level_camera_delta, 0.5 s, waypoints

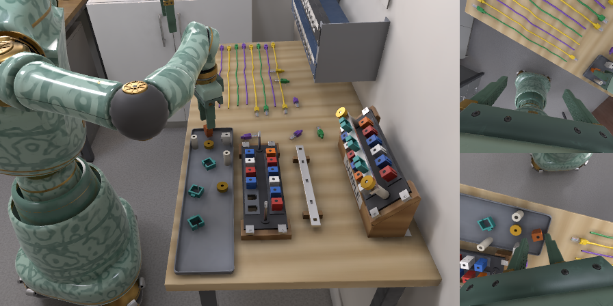R -81 567 765, 0 100 -1, -45 1 89, 32. L -184 397 1004, 0 100 0, 27 0 -96, 110. Camera 625, -3 67 75, 100 4 0

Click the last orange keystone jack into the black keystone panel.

R499523501500499500500 L500500500
